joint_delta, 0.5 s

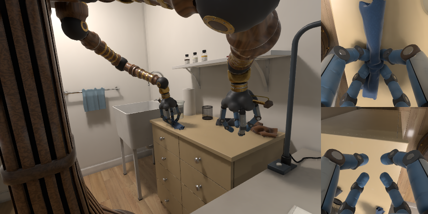R joints 78 67 -109 111 59 -66 -96, 614 -363 254, 24 14 -96, -71 70 -7, 40, tips 0 -30 179, 30 0 179, 0 30 178, -30 0 178. L joints 46 71 -119 106 49 -66 -60, 619 168 178, 21 0 -98, 70 70 15, 26, tips 0 23 178, 22 -1 177, 1 -22 178, -25 1 177. Torso joints 462. Base. Camera 0 -781 494, 48 86 -18, 86 -50 -7

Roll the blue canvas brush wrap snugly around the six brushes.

R500500500500500500500499t500500500i500500500m500500500r500500500 L519484482524388510550497t500499499i499500499m499502499r502499499
